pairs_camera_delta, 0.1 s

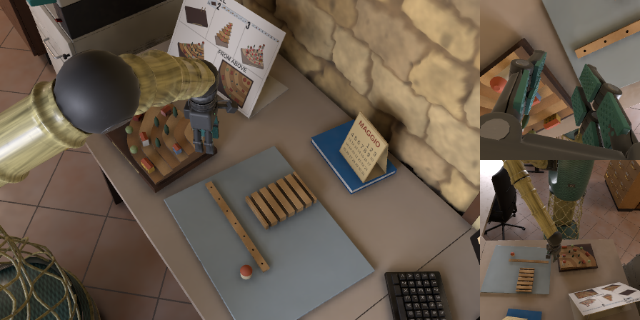R -89 -55 1336, 1 59 81, -20 79 -58, 44. Base. Camera 1217, 0 -59 -81

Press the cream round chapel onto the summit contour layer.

position x=+16 y=+41 z=-30 rotation rx=+0.0 ry=+4.7 rz=+6.5 | base forward=+0 left=+0 turn_left=+0.0
